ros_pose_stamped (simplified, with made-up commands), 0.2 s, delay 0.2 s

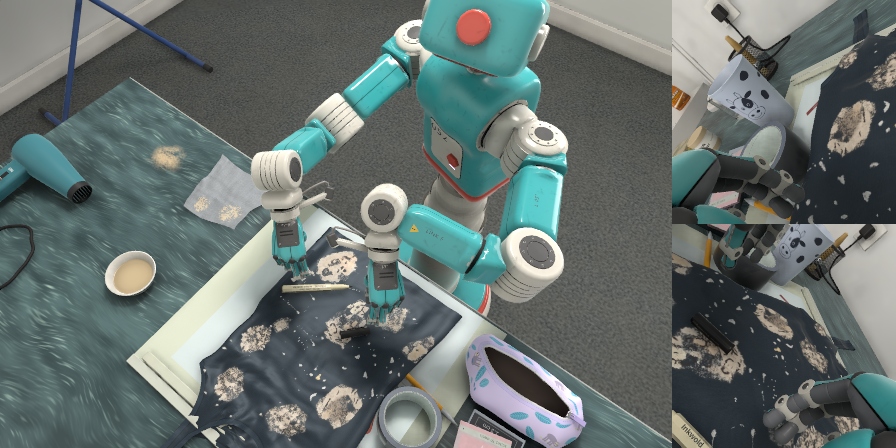R 458 76 81, -11 11 -99, 51 86 4, 21, tips 10 15 82, 16 47 83, 4 46 82, -6 27 44, -14 26 39. L 416 204 97, 16 2 -99, -41 -91 -9, 23, tips 10 -15 82, 16 -48 83, 4 -47 82, -7 -26 43, -14 -26 39. Camera 619 425 804, -29 -45 -84, -84 54 0
right_pose: {position: {x: 0.4576, y: 0.0755, z: 0.0815}, orientation: {x: -0.264, y: -0.962, z: -0.037, w: 0.066}}
right_gripper: {position: 0.0215}
right_thumb: {thumb_x: 0.0101, thumb_y: 0.0151, thumb_z: 0.0817}
right_index: {index_x: 0.0155, index_y: 0.0468, index_z: 0.0827}
right_middle: {middle_x: 0.0042, middle_y: 0.0462, middle_z: 0.0824}
right_ring: {ring_x: -0.0065, ring_y: 0.0266, ring_z: 0.0437}
right_little: {little_x: -0.0136, little_y: 0.0257, little_z: 0.0393}
left_pose: {position: {x: 0.4156, y: 0.2041, z: 0.0972}, orientation: {x: -0.974, y: 0.213, z: -0.075, w: 0.028}}
left_gripper: {position: 0.0230}
left_thumb: {thumb_x: 0.0101, thumb_y: -0.0145, thumb_z: 0.0818}
left_index: {index_x: 0.0157, index_y: -0.0476, index_z: 0.0830}
left_middle: {middle_x: 0.0043, middle_y: -0.0473, middle_z: 0.0825}
left_ring: {ring_x: -0.0068, ring_y: -0.0261, ring_z: 0.0432}
left_little: {little_x: -0.0144, little_y: -0.0260, little_z: 0.0390}

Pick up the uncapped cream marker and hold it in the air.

right_pose: {position: {x: 0.4582, y: 0.0773, z: 0.0717}, orientation: {x: -0.263, y: -0.962, z: -0.037, w: 0.066}}
right_gripper: {position: 0.0217}
right_thumb: {thumb_x: 0.0102, thumb_y: 0.0150, thumb_z: 0.0818}
right_index: {index_x: 0.0156, index_y: 0.0464, index_z: 0.0828}
right_middle: {middle_x: 0.0042, middle_y: 0.0464, middle_z: 0.0825}
right_ring: {ring_x: -0.0060, ring_y: 0.0266, ring_z: 0.0433}
right_little: {little_x: -0.0134, little_y: 0.0258, little_z: 0.0393}
left_pose: {position: {x: 0.4156, y: 0.2040, z: 0.0968}, orientation: {x: -0.974, y: 0.213, z: -0.075, w: 0.028}}
left_gripper: {position: 0.0228}
left_thumb: {thumb_x: 0.0102, thumb_y: -0.0143, thumb_z: 0.0818}
left_index: {index_x: 0.0157, index_y: -0.0473, index_z: 0.0824}
left_middle: {middle_x: 0.0043, middle_y: -0.0470, middle_z: 0.0826}
left_ring: {ring_x: -0.0073, ring_y: -0.0262, ring_z: 0.0440}
left_little: {little_x: -0.0140, little_y: -0.0260, little_z: 0.0398}
